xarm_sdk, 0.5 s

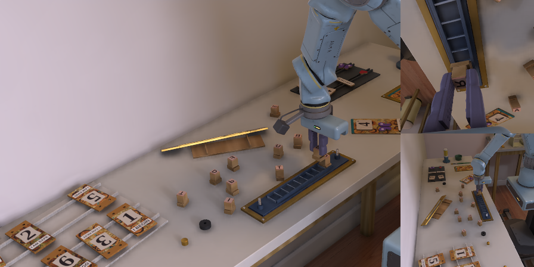R 454 84 72, 0 -1 -100, 100 0 0, 16. Camera -297 951 788, 70 -51 -50, -63 -77 -11
arm.set_servo_cartesian([453.8, 84.2, 71.9, 179.8, 0.3, 89.8])
arm.set_gripper_position(187)

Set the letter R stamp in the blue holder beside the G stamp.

arm.set_servo_cartesian([453.1, 84.1, 42.5, 179.8, 0.3, 89.8])
arm.set_gripper_position(0)
